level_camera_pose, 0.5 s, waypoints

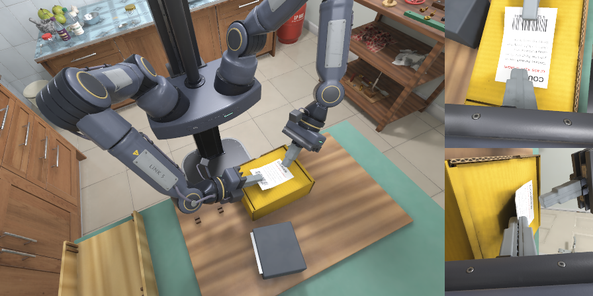R 34 600 299, 82 42 38, 38 -91 18, 0. L 126 590 344, -47 74 -48, -50 23 84, 0. Base. Camera 719, -10 82 57, 99 12 0
R508650325582542538538409518000 L532648336453574452450523584000 B500500500

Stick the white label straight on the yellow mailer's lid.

R508650324583542538538409518000 L531651336453574452450523584000
